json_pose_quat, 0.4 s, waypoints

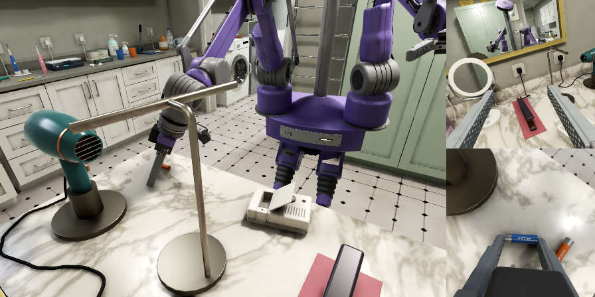R 576 -284 839, 20 -39 -90, -89 -45 0, 49. L 445 251 1134, 93 -37 -7, -38 -92 -14, 80. Camera 974 143 1205, -77 -43 -47, -47 88 -4
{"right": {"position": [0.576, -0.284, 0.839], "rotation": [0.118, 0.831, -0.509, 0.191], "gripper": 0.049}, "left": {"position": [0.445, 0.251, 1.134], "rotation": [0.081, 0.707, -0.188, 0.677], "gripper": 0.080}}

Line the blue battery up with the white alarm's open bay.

{"right": {"position": [0.573, -0.220, 0.914], "rotation": [0.126, 0.806, -0.549, 0.184], "gripper": 0.037}}
